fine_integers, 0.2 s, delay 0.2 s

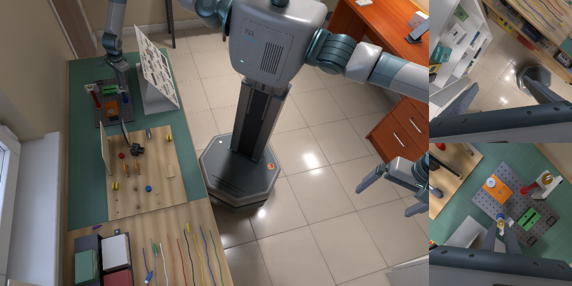R 256 -647 891, 7 -2 -100, -21 -98 0, 20. L 433 532 1219, 0 0 -100, 0 -100 0, 128. Base. Camera 930 214 1928, -49 -23 -84, -48 87 5
25554,-64681,89127,31115,-3317,1110,2013,43317,53189,121862,31408,4,-34,12800,0,0,0

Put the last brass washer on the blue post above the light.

25503,-64692,89053,31125,-3315,1104,5050,43323,53183,121841,31414,4,-42,12800,12,13,2
